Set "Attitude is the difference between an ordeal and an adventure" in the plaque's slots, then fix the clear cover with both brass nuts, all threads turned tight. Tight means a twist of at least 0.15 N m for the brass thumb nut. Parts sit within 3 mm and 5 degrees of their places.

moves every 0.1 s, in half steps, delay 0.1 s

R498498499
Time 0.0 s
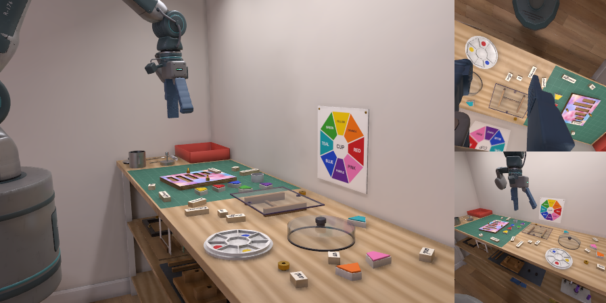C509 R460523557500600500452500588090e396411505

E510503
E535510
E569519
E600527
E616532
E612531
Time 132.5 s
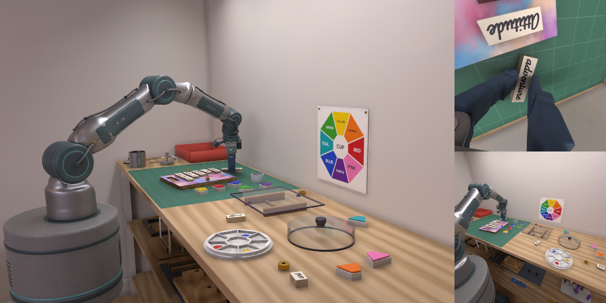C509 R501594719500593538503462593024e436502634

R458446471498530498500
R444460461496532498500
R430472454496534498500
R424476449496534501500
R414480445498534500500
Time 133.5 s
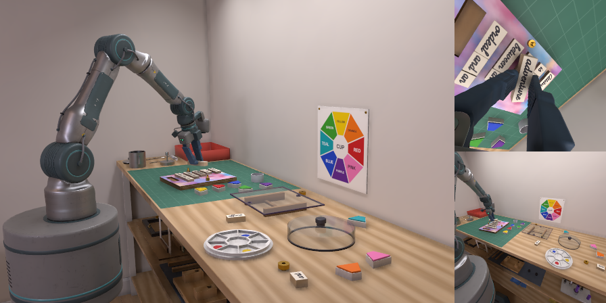C509 R464582695521594526555466576024e405468616

R409510441497540502500
R422516449498538504500
R442518461499532504500
R460518473497526503500
R478514485499518502500
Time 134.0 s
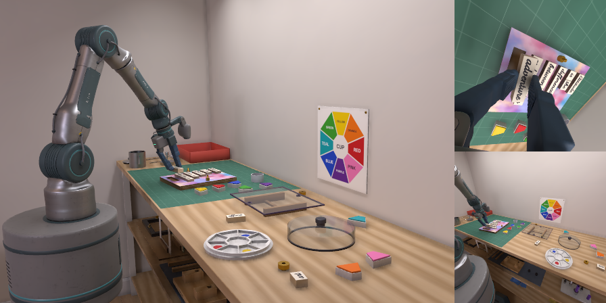C509 R444586682526595517577469555024e392462609

R490512490499512502500
hold
R499500497500502500500
hold
hold
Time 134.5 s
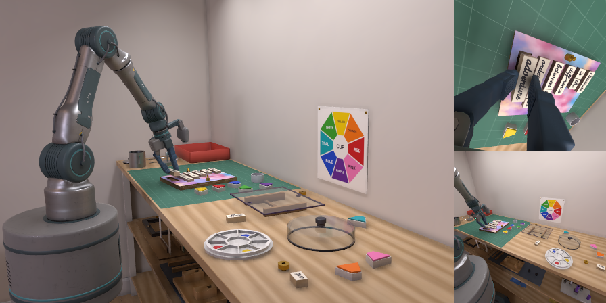C509 R442588681527595514581470550024e392462610

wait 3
R499506497
R498516496
R498520496
R498518499
R500510500
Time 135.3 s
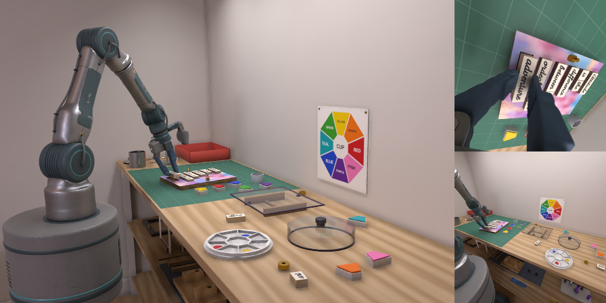C509 R442591681527595514581470550024e393463612

R501504503
R502502501503500499500
R498504499504500498500
R499504497505500496500
R499502497505500496500
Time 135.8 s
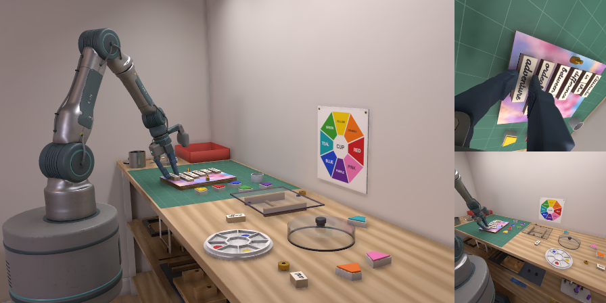C509 R442593681527595515581469549024e393464613

R499500497
hold
hold
hold
R499496497500500500510
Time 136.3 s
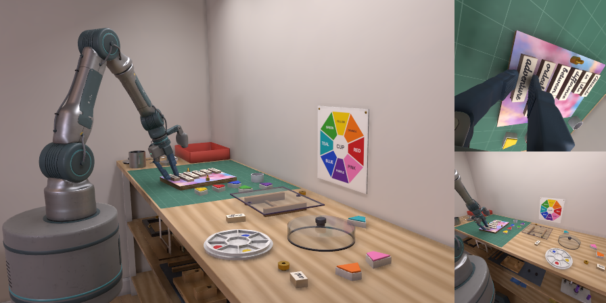C509 R442594681529594517581466549023e393463613

R499496497500500500504
hold
hold
hold
hold
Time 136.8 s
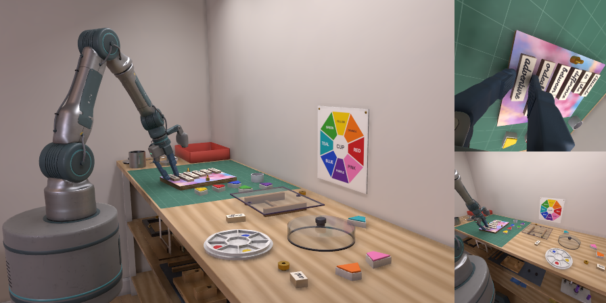C509 R442594681529594517581467549028e393463613

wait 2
R498486499
R499472497498498499500
R500456496489482495500
R504450491475462491523
R511448488461442489500
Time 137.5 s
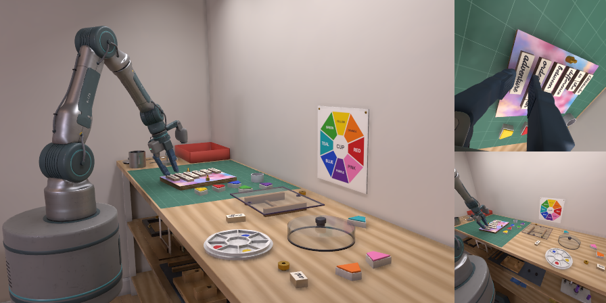C509 R442588681529594515576468557028e392462611

R517452483452430491500
R523458481448426494500
R527462479449426497500
R528468477451428500500
R528472476454434502500
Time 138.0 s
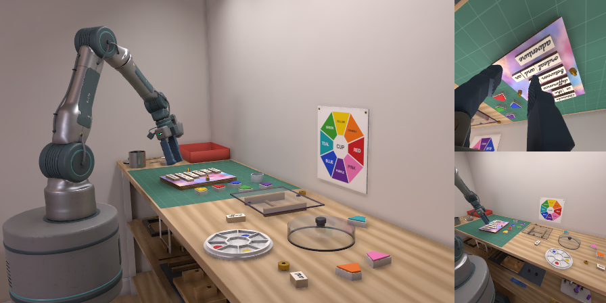C509 R448577677532595494524498597051e391462611

R525480479460446503500
R519486483468458503500
R513490487478472502500
R507492491488482502500
R503494495494492501500
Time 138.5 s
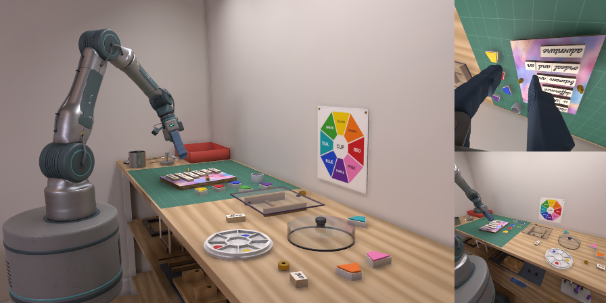C509 R453574673534592480484526595051e393464614

hold
R499498498
hold
B500499500
B499492500
B498479500
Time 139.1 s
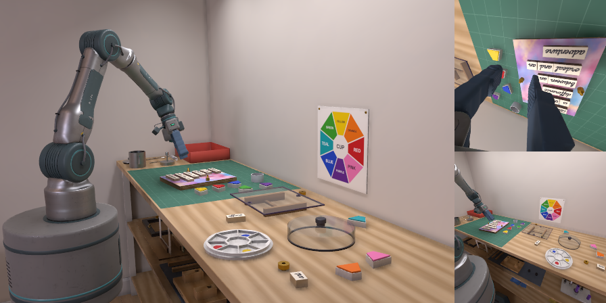C509 R453573673534592479482528594051e393464615

B497463500
B497450500
B496442500
B496438501
B496440501
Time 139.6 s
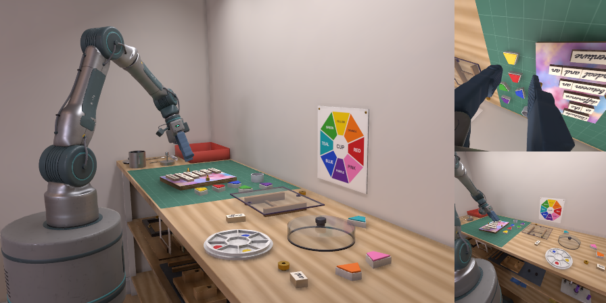C509 R461573655534592479482528594051e401464597

B497447500
B497458500
B498471500
hold
hold
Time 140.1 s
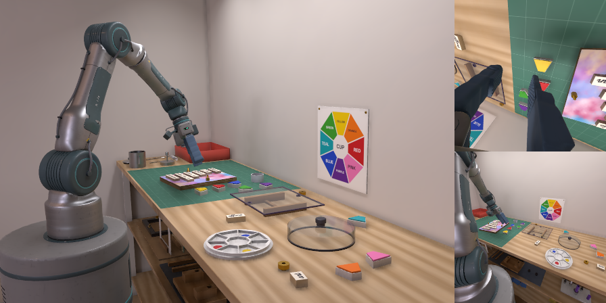C509 R471573634534592480482528594051e411464575

hold
hold
hold
R503496495496492501500
R508494492489484503500
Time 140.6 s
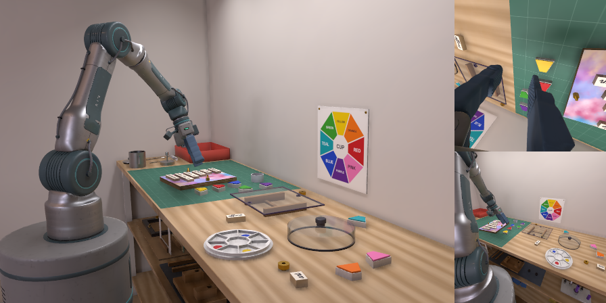C509 R471573632534592479482528594051e412464574

R516490486475468508500
R522486482465454510500
R530484478455442517500
R534484473449436521500
R539484471445434525500
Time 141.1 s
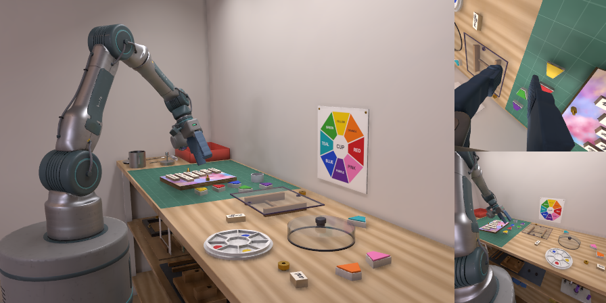C509 R476571629536588469452546575051e414466577

R539486470444434529500
R539486472442436532500
R537488473443438534500
R537490472443440538500
R537492471443442540500
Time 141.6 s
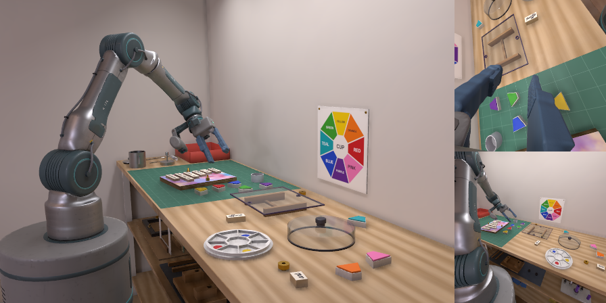C509 R485569623537579451415550516051e420472584

R537494470442444544500
R537494473442446546500
R535494473442450550500
R534496474443452551500
R534498473441456554500
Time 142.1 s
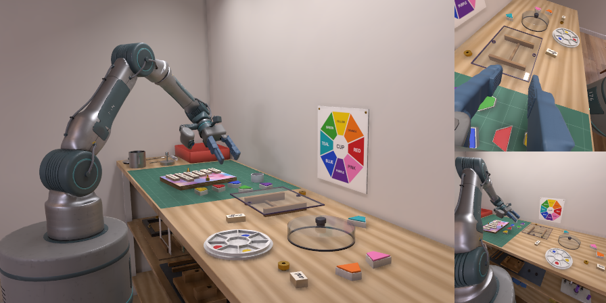C509 R496567616538562432413499450051e427479591

R534500474441458557500
R532502478442462559500
R529502478442464560500
R524504480443468561500
R521506481443472563500
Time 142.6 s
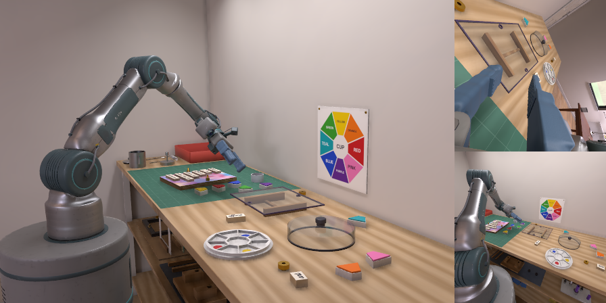C509 R504568611538543418453433442051e434489597

R517508484446476564500
R513512488450480558500
R505522493464486541500
R502532496480492523500
R499530497
